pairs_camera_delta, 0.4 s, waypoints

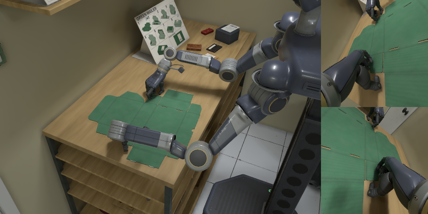R -27 -51 1543, -5 80 60, -70 40 -59, 29, tips 17 17 107, 16 77 107, 6 44 74, -10 40 66, -21 39 60. L -148 156 1290, 0 72 69, 8 69 -72, 29, tips 16 -17 107, 16 -77 107, 6 -44 74, -10 -40 66, -21 -39 60. Base. Camera 1762, 0 -77 -64

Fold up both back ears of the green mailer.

R: position x=+1 y=+4 z=+3 grip=-1 thumb thumb_x=+0 thumb_y=+0 thumb_z=+0 index index_x=+0 index_y=+0 index_z=+0 middle middle_x=-1 middle_y=-1 middle_z=+0 ring ring_x=+0 ring_y=+0 ring_z=+0 little little_x=+0 little_y=+0 little_z=+0 | L: position x=+0 y=+3 z=+3 thumb thumb_x=+0 thumb_y=+0 thumb_z=+0 index index_x=+0 index_y=+0 index_z=+0 middle middle_x=+1 middle_y=+0 middle_z=+0 ring ring_x=+0 ring_y=+0 ring_z=+0 little little_x=+0 little_y=+0 little_z=+0 | base forward=+1 left=+0 turn_left=+0.0
